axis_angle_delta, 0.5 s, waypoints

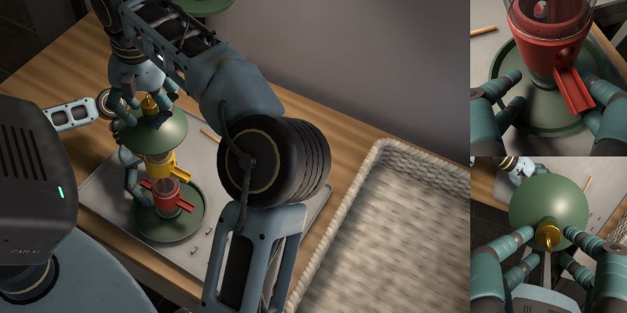R 364 99 363, 0 0 -100, 42 -91 0, 32, tips 19 -24 131, 19 24 131, -19 19 130, -19 -19 130. L 395 143 36, -26 -72 -64, -94 34 0, 60, tips 19 38 131, 19 -38 131, -19 -37 131, -19 38 131. Base. Camera -5 -303 970, 50 31 -81, 54 -84 1

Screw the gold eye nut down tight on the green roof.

right position: 2.0 -1.0 0.0; rotation: 0.00 -0.01 1.00 73.4; gripper: 3.3; thumb: 0.0 0.0 0.0; index: 0.0 0.0 0.0; middle: 0.0 0.5 0.1; ring: 0.0 -0.5 0.1
left position: 0.0 0.0 -0.6; rotation: 0.30 -0.95 -0.03 0.2; gripper: 6.0; thumb: 0.0 0.0 0.0; index: 0.0 0.0 0.0; middle: 0.0 0.2 0.1; ring: 0.0 -0.5 0.0
base: 0.0 0.0 0.0
